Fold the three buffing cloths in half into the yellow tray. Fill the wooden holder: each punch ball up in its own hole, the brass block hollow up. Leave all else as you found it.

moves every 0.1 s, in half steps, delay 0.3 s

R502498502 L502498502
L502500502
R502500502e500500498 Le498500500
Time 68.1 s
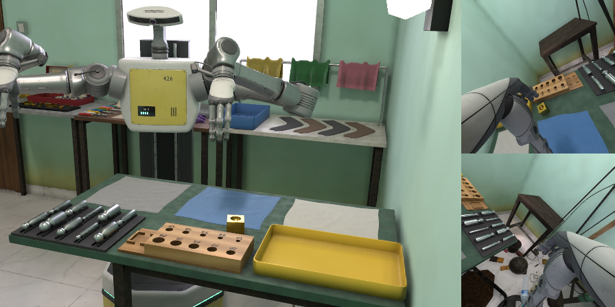C516 R344570566500600500501500400104t509490633i525612635m507613635r489613631e286558648 L494572551500600500499500600104t509510633i525388635m506387635r489387631e561560620

Re500498500
Re500492502 Le502492502
Re499490504 Le501490504
R500498502e499486506 Le503486506
Re499486506 Le501486506
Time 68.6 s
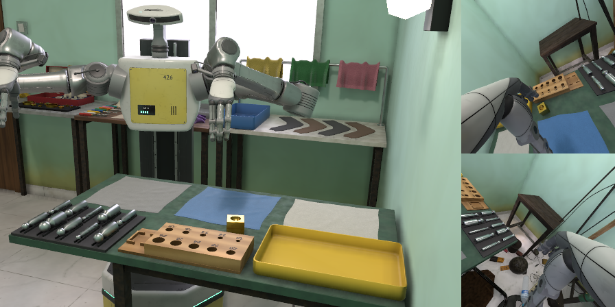C516 R344570566500600500501500400104t509490633i525612635m507613635r489613631e286557648 L494572551500600500499500600104t509510633i525388635m506387635r489387631e562560620

Re499484506 Le503486506
Re499484506 L500500502e501486506
Re499482506 Le501486506
Re501484504 Le501484506
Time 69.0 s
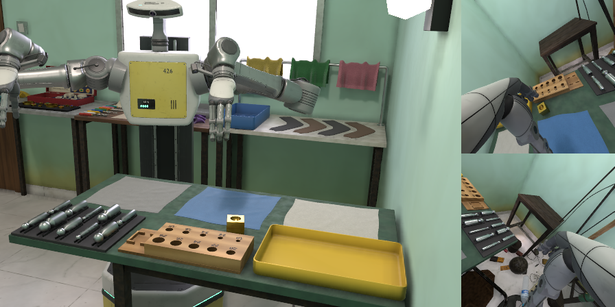C516 R344570566500600500501500400104t509490633i525612635m507613635r489613631e286554650 L494572551500600500499500600104t509510633i525388635m506387635r489387631e562557622

Re501486504 Le501484506
Re501486504 Le499484506
R502498502e501484504 L502498502e499484506
Re503484505 Le499484506
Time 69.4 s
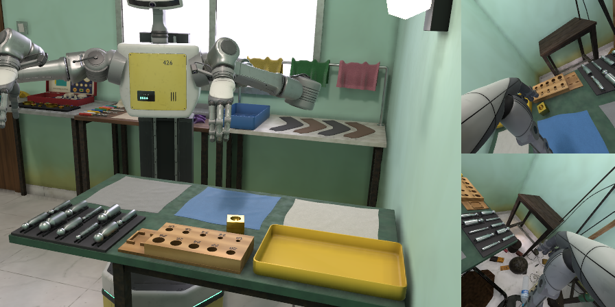C516 R344570566500600500501500400104t509490633i525612635m507613635r489613631e285550652 L493572551500600500499500600104t509510633i525388635m506387635r489387631e563553623

Re504488503 Le499486506
L502498502
R500498502e502496498 Le498496500
hold
